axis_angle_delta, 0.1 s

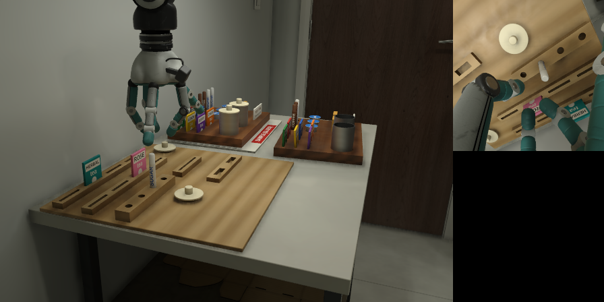R 693 179 944, 0 -1 -100, 100 3 0, 28, tips 0 -22 147, 112 -36 130, 13 18 146, -13 18 147, -112 -36 130. Base. Camera 292 881 1174, 33 -88 -33, -93 -36 1

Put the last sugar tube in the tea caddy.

position: 0.6 2.4 -1.2; rotation: 0.83 -0.55 0.12 0.4; gripper: 2.8; thumb: 0.0 0.0 0.0; index: 0.2 -0.1 -0.2; middle: 0.0 0.0 0.0; ring: 0.0 0.0 0.0; little: 0.0 0.0 0.0
